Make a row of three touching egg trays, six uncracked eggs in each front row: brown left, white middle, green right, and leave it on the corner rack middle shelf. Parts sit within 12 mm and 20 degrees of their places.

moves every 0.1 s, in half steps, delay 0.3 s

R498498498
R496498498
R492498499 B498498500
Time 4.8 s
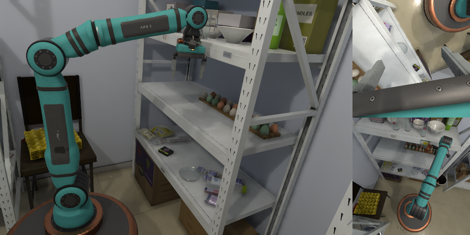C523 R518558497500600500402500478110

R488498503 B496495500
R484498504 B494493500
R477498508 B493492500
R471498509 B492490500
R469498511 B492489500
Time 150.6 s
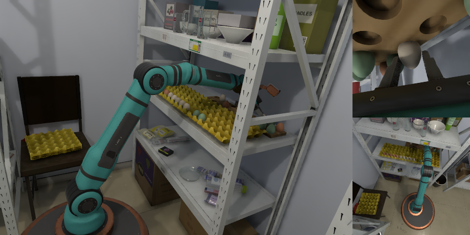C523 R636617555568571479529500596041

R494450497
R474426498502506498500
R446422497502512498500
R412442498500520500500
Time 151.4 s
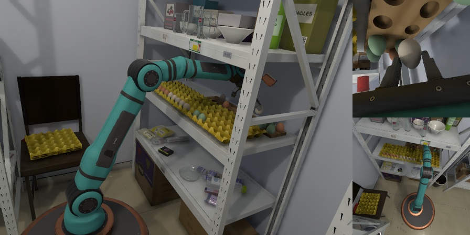C523 R626603555566571474537500593040

R368498498500530502500
R368498498500530502500
R368498498500530502500
R368498498500530502500
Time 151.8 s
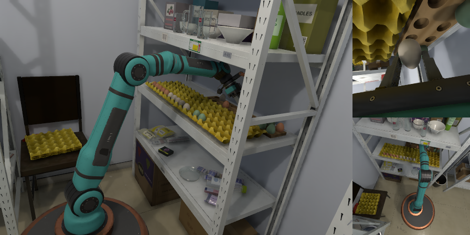C523 R605603555562570464551499586040

R368498498500530502500
R368498498500528502500
R367498500500530502500
R367498500500530502500
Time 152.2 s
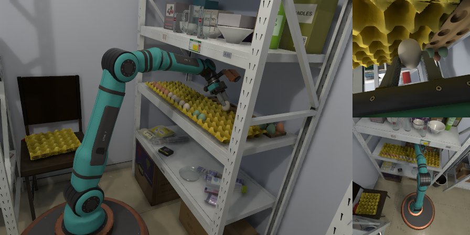C523 R578603555553571453568499574040

R367500500500530502500
R372506498500528502500
R380516499500526502500
R416538500500520502500
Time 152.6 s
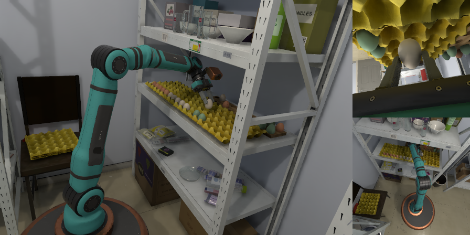C523 R555603555543571444580499560040

R452556499
R482562498
R494550497
R496526498
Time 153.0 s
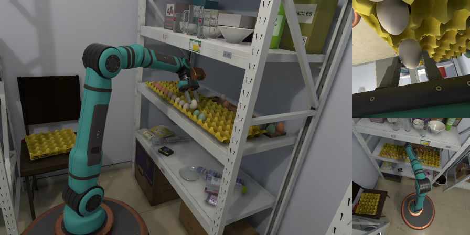C523 R536607555535571438588499548040

R498510498
R498500498
hold
hold
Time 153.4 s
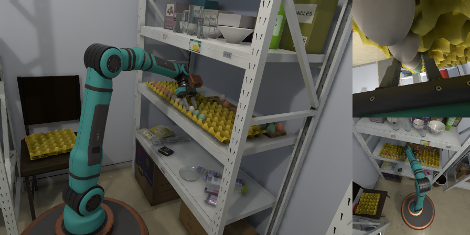C523 R534616555534571438588500548040

R498498498500500500513
hold
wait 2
R498486498
R498464498
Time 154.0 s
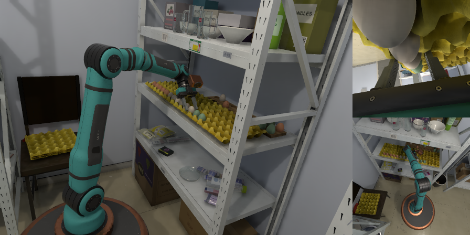C523 R534616555534571438588500548053

R516448503
R543444510
R576458521
R600476527
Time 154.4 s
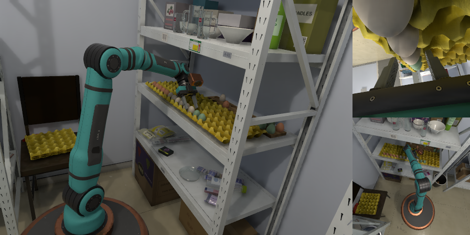C523 R534614555534571438588500547053

R612492531
R616498531
R616498531
R616498531
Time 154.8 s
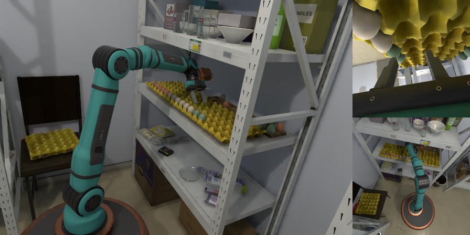C523 R549606560533571438588500547053

R616498531
R616498531
R616498531
R616498531
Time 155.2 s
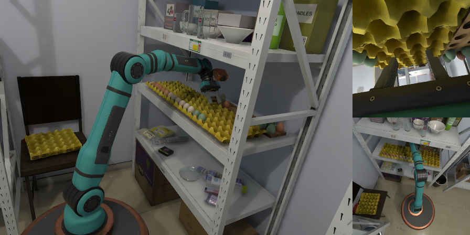C523 R570606566533571438588501547053

R616500531
R616498531
R616498531
R614498531
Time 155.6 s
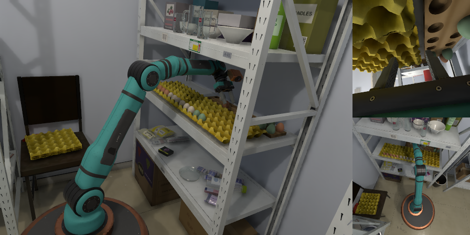C523 R592606572533571438588501547053

R600500527
R577498519
R547496510
R520494504
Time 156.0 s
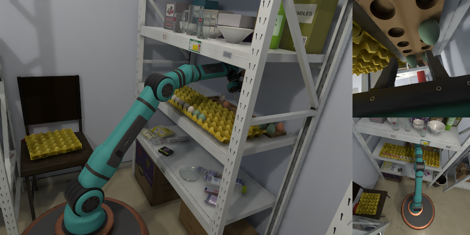C523 R610606578533571438588500547053

hold
R498496498
hold
hold
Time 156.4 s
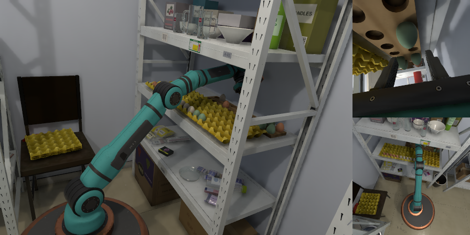C523 R621607581533571438588500547053

R500518498
R500538496500500500497
R500550496
R500546496500500500497
R498530496
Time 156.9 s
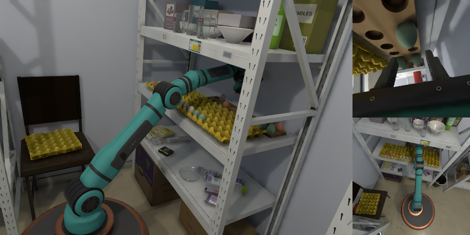C523 R622607581534571438588500548053

R500516496502500500497
hold
R498498498500500500497
hold
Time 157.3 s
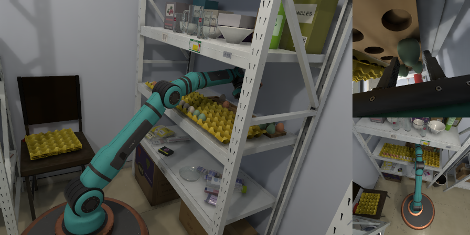C523 R622616581533570437588500547047

R498498500500500500497
hold
R500494498
R500476498
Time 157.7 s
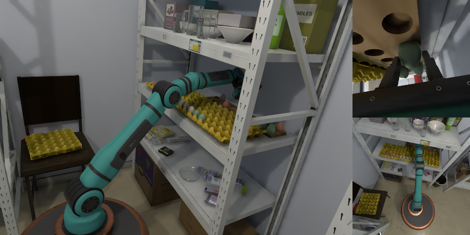C523 R622617580533571437588500547042

R498452496
R489422489
R474410477
R448432457
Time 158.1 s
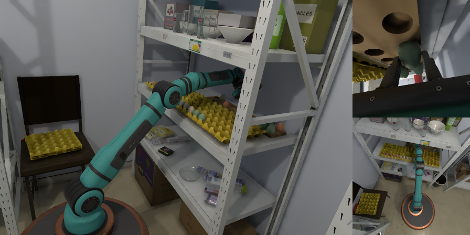C523 R622616581533571438588501547040

R426466435
R409490421
R405496417
R405500419
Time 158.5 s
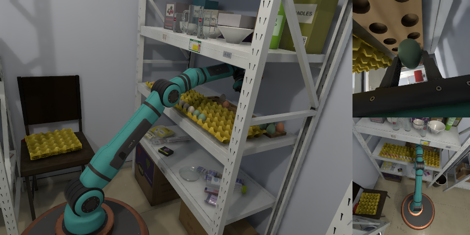C523 R618603577533571438588500547040

R405500419
R405498419
R405498419
R405498419
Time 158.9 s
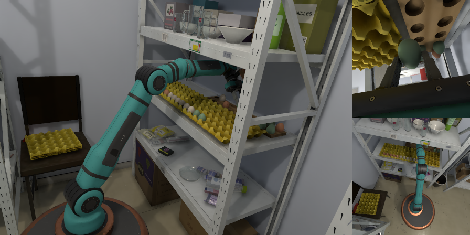C523 R602602563534571438588500548040

R405498419
R405496419
R405498421
R405498419
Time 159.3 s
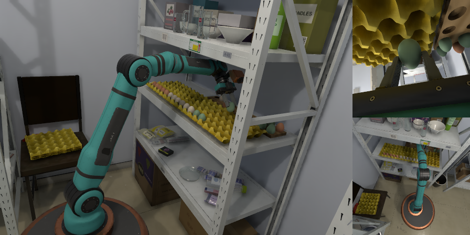C523 R585603548534571438588500548040

R405500421
R411506423
R422520434
R448540457
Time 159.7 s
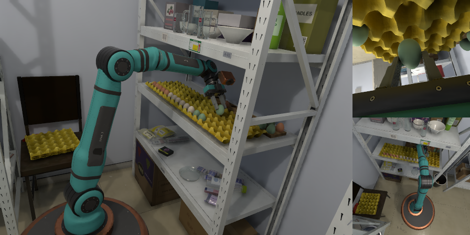C523 R567603534534571438588500548040

R476554480
R495556493
R498544498
R498524498
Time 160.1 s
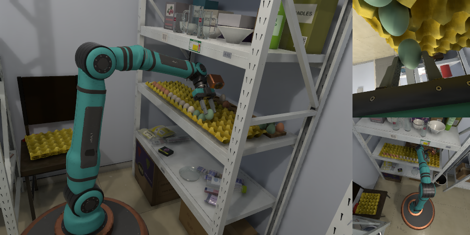C523 R554606522534571438588500548040

hold
hold
hold
R498500498500500500513
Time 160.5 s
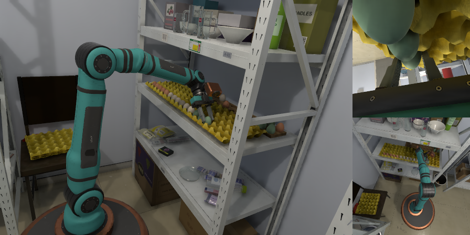C523 R553616521534571438588500547040

hold
hold
hold
R498492498
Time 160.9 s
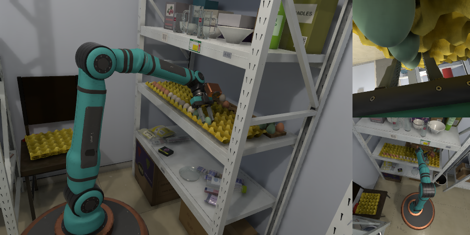C523 R553616521533571438588500547052

R498474498
R504454500
R530444505
R563450512
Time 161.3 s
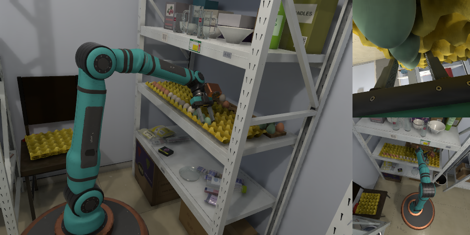C523 R553616521533571438588500547053

R595468519
R610486522
R618496523
R618498523
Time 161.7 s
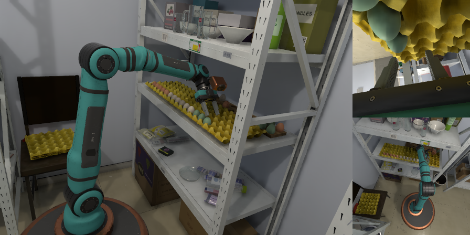C523 R560607523533571438588500547053

R618498523
R618498523
R620498523
R620498525
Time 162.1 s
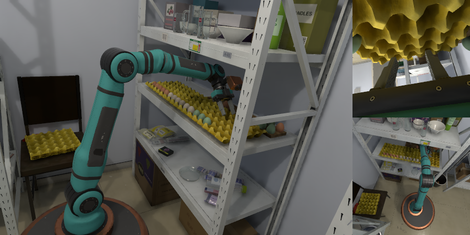C523 R581606528533571438588501547053

R620498525
R618498525
R618498523
R618498523
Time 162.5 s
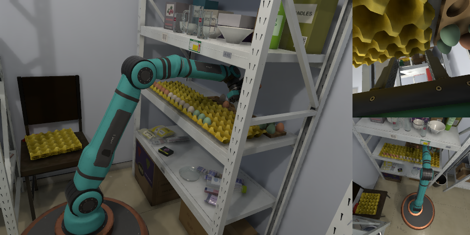C523 R604606533533571438588501547053

R618498523
R612500523
R593500517
R565498512
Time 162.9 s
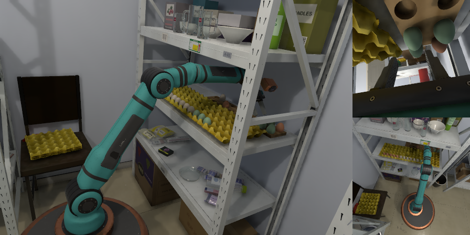C523 R626606538533571438588501547053

R533494507
R512494501
hold
hold
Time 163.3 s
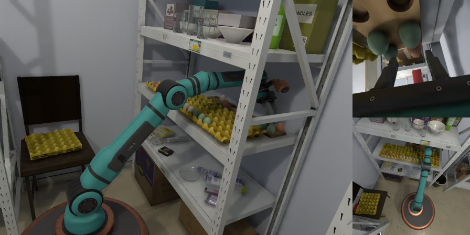C523 R642607541533571438588501547053

hold
R500518498
R500538498500500500497
R500552498
R498546498502500500497
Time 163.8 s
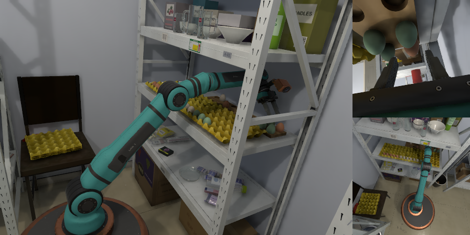C523 R643607541533571438588500547053

R498530498
R498514498502500500497
hold
R498498498500500500497
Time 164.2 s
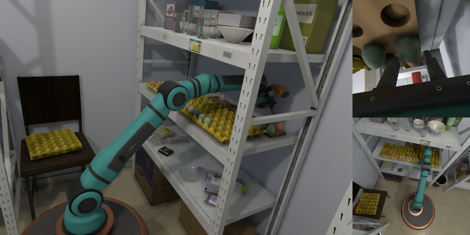C523 R643614541533570437588500547047

hold
R498498498500500498497
hold
hold
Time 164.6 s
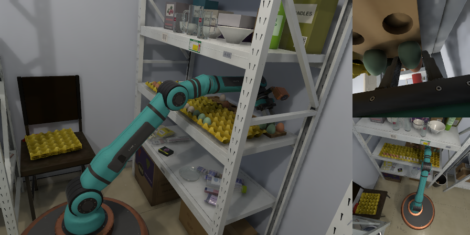C523 R643617541533571438588500547041

R498474498496500498500
R498448498492500497500
R490414495489500493500
R475402490487500493500
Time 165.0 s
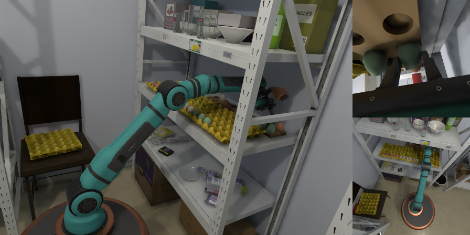C523 R643617541534571438588500547040

R442426478
R409462465
R388490455502500500500
R382498453
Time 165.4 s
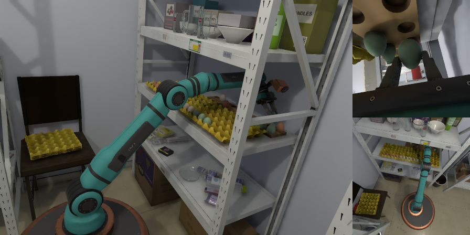C523 R642605541536566434588500547040

R382500455504500502500
R384502457504500502500
R382500457506500505500
R382500457
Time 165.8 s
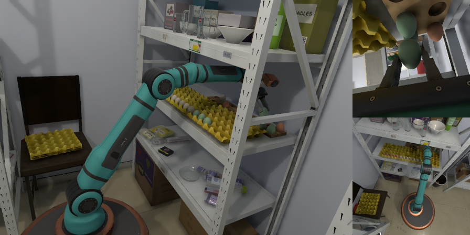C523 R624601534536565433588499547040

R384498455
R384498455504502502500
R384498455506502503500
R382500455506500503500
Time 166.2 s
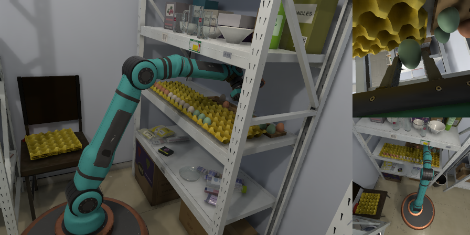C523 R605601527536566434588500548040

R382500457504500504500
R384502457504500504500
R395512460
R411526465504500502500
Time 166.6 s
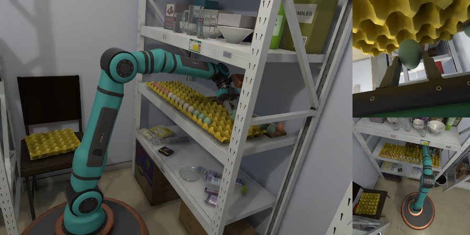C523 R581602518535568436588499547040

R444546479
R473558489
R494558497
R498546498
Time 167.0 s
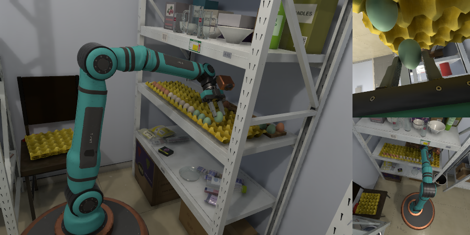C523 R562604511534570437588500548040

R498524498
R498508498
hold
hold
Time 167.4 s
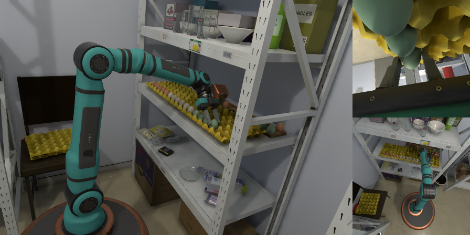C523 R559615510534571438588500548040

R498500498500500500513
hold
hold
R498496498
R498482498
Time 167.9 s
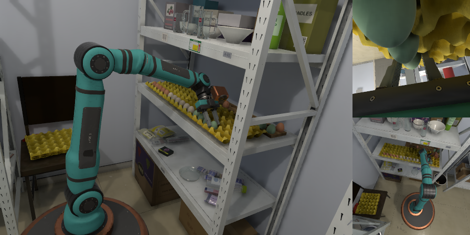C523 R559616510534570438588500548041

R498460498
R518446504
R549446515
R584462526
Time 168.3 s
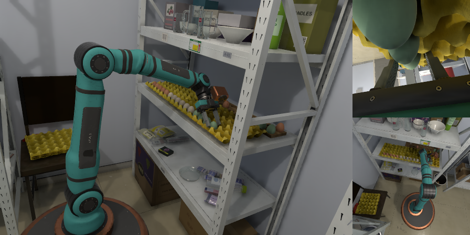C523 R559616510534570438588500548053

R607480534
R619492537
R621498538
R621498538
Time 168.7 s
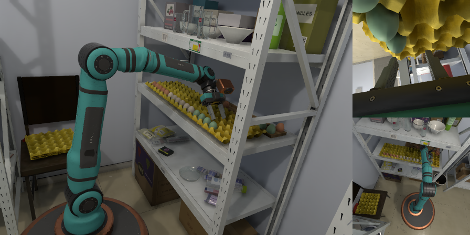C523 R566607513533571438588500548053

R619498537
R621500536
R621500538
R619500537
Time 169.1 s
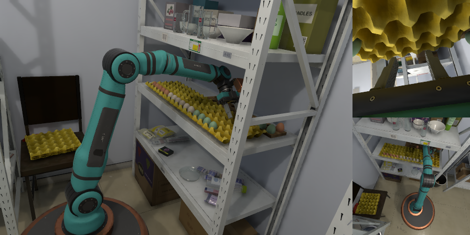C523 R588606520533571438588501547053

R619498537500500498500
R605498532
R584498524
R551498515
